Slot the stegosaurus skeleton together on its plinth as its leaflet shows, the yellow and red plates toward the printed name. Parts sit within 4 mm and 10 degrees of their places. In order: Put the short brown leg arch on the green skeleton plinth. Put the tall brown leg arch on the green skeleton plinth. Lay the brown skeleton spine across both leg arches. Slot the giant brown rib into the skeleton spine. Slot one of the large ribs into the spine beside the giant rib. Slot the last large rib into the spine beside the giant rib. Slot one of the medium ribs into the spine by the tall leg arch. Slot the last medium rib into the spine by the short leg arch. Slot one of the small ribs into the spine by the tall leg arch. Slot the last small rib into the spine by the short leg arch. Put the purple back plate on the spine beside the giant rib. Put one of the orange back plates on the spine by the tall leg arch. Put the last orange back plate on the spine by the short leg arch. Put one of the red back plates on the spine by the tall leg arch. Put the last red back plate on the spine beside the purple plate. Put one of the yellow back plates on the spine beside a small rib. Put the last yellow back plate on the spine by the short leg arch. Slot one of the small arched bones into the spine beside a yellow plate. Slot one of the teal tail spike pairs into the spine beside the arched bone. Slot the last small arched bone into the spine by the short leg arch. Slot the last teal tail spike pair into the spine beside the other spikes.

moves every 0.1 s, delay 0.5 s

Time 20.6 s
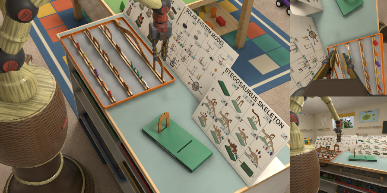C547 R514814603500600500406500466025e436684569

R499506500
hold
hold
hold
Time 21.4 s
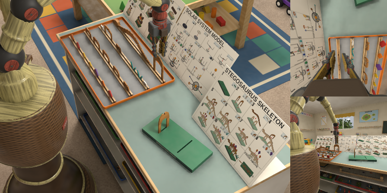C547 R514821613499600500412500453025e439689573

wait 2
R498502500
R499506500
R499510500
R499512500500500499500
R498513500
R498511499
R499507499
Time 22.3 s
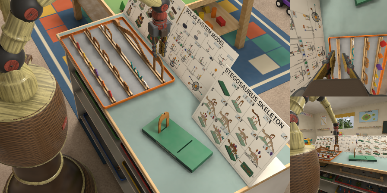C547 R514822613499600500412500453025e439690574

R499505499
hold
hold
R499498499500500500475
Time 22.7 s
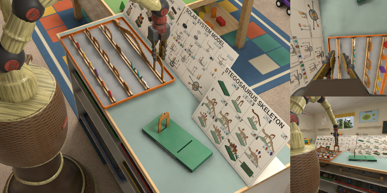C547 R514829613500600500412500453025e441693575

hold
R499498499
hold
hold
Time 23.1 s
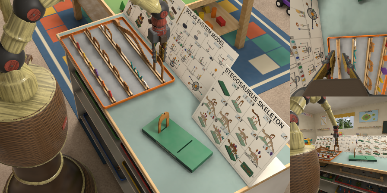C547 R514830613500600500412500453025e442694575

hold
hold
hold
hold
hold
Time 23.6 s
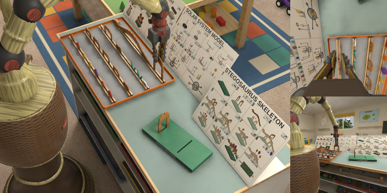C547 R514830613500600500412500453006e442694575

R499489499
R499480498
R500470494500501500500
R501468487500504500500
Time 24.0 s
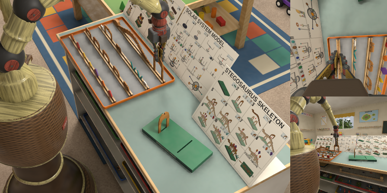C547 R514830613500600500412500453005e442694575

R505472474500509500500
R508481460500514500500
R511486450500516500500
R512486446500518500500
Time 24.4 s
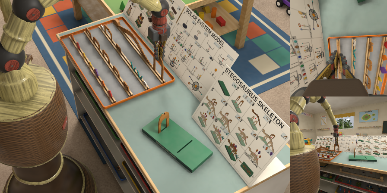C547 R514824612500600500412500453005e439691574

R511486445500518500500
R510486445499518500500
R511486446499518500500
R511486446499519500500
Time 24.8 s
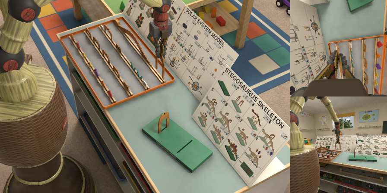C547 R518815597500600501405501469004e438685565

R512486445499519500500
R512486445499518500500
R512487445499518500500
R511489445499519500500
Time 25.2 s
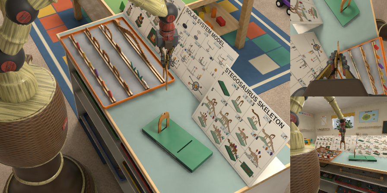C547 R523810574500600501400500496004e438682553

R511498445499519500500
R511507446500518499500
R510514447500518499500
R511515447499518499500
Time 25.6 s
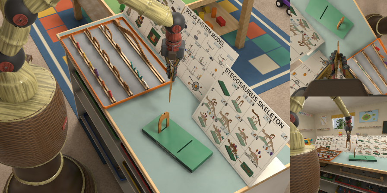C547 R529805551500600501403500523004e439681543

R510516447499518500500
R510517448499517500500
R508519456499514499500
R506520467499511499500
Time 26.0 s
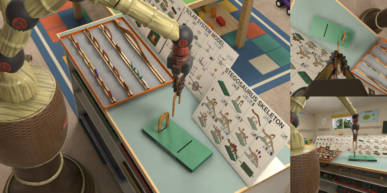C547 R533806531500600501411500545005e443684532

R503518481499507499500
R501516492
R499511499
R498507500
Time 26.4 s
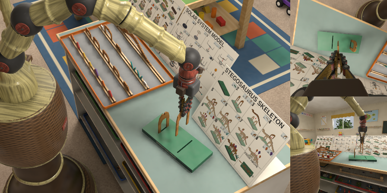C547 R538814510500600501425499566005e450692522

hold
hold
hold
hold
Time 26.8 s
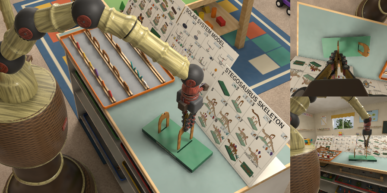C547 R540822502500600500431500573005e453697519

hold
hold
R499499501
hold
hold
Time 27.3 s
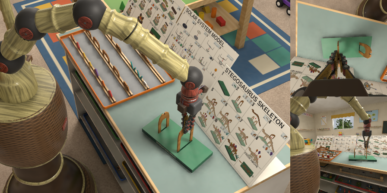C547 R540823503501600500431501572004e453697519

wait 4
R498499500501501499500
R497500500503501497500
R497501499
R498501498
R500501498
R501501498
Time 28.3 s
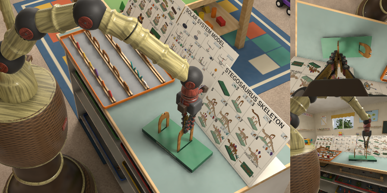C547 R540824503501600500431500573004e453697520

R501500498
R501499497
R501500496
R500500495
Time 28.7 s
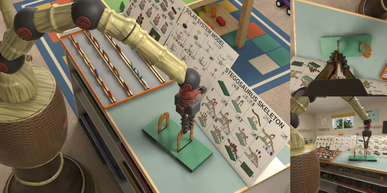C547 R540825503503600503432500573004e452697519

R497500497
R495500498
R495501501498500500500
R498500503498500501500
